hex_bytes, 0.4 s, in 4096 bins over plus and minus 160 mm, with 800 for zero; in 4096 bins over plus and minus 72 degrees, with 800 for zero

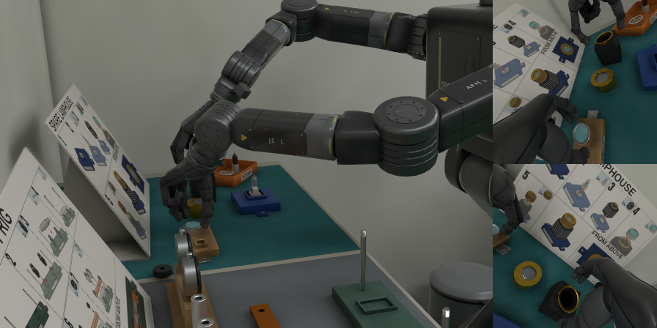R -117 381 1296, 0 100 0, -98 0 -20, 68, tips 15 5 125, 24 88 125, 7 88 125, -10 40 66, -21 39 59. L -119 424 1071, 0 100 0, 74 0 -68, 48, tips 15 -15 124, 24 -78 125, 7 -78 125, -10 -40 66, -21 -39 60. Base. Camera 471, -1 29 96, 100 4 0

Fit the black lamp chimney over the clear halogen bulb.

80080793A7FA7F780E6387FF82C8008007BE8008007BE8008008008008008008008017F286D7FD7FB807A628017C180180084F80080084480C800800800800800800800800800
